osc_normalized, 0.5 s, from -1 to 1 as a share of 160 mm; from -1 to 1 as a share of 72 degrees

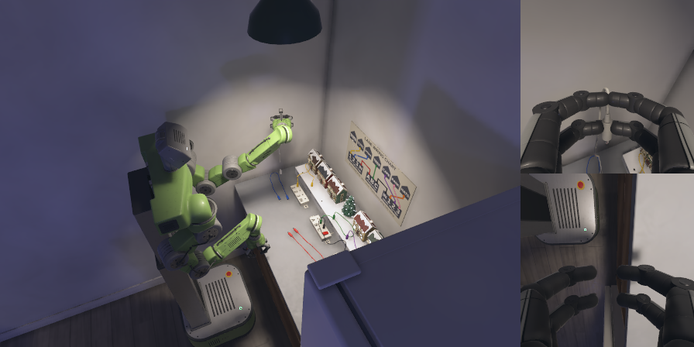R 292 -158 48, 0 0 -100, 100 0 0, 20, tips 19 -18 131, 18 18 131, -18 19 131, -18 -19 131. L 624 276 482, 35 87 -35, 93 -37 0, 0, tips 19 6 131, 18 -5 131, -18 -11 130, -18 11 129. Base. Camera 77 -1041 1532, 21 67 -71, 93 -36 -7

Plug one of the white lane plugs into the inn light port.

[0.000, 0.000, 0.000, 0.000, 0.000, 0.000, 0.68, 0.000, 0.000, 0.000, 0.000, 0.000, 0.000, 0.000, 0.000, 0.000, 0.000, 0.000, 0.000, 0.000, 0.000, 0.000, 0.000, 0.000, 0.000, 1.00, 0.000, 0.000, 0.000, 0.000, 0.000, 0.000, 0.000, 0.000, 0.000, 0.000, 0.000, 0.000, 0.000, 0.000, 0.000]
